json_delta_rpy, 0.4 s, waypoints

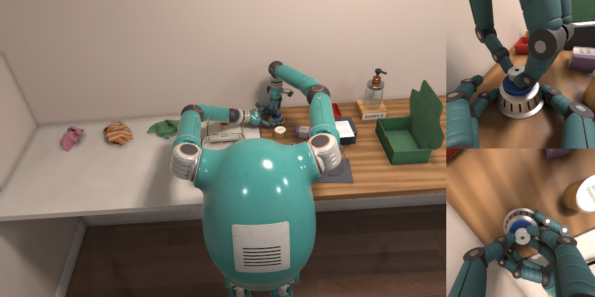R 651 -139 56, -1 -1 -100, -90 44 0, 16, tips 0 -16 144, 12 17 146, -12 18 146. L 645 -131 19, 24 -92 -31, -97 -21 -14, 78, tips 0 40 146, 12 -69 147, -12 -41 147. Base. Camera -953 37 1216, 76 5 -65, 0 -100 -8

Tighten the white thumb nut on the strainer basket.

{"right": {"position": {"x": 0.0, "y": -0.4, "z": 0.2}, "rotation": {"roll": -0.2, "pitch": -0.5, "yaw": -50.8}, "grip": 0.01, "thumb": {"thumb_x": 0.0, "thumb_y": 13.4, "thumb_z": -5.1}, "index": {"index_x": 0.0, "index_y": -11.7, "index_z": -3.8}, "middle": {"middle_x": 0.0, "middle_y": -12.8, "middle_z": -3.9}}, "left": {"position": {"x": -1.1, "y": 0.2, "z": -6.4}, "rotation": {"roll": 0.5, "pitch": -0.1, "yaw": -0.1}, "grip": 0.50, "thumb": {"thumb_x": 0.0, "thumb_y": -9.3, "thumb_z": -0.9}, "index": {"index_x": 0.0, "index_y": 0.1, "index_z": 0.1}, "middle": {"middle_x": 0.0, "middle_y": 21.8, "middle_z": -3.5}}, "base": {"forward": 0.1, "left": 0.0, "turn_left": 0.0}}
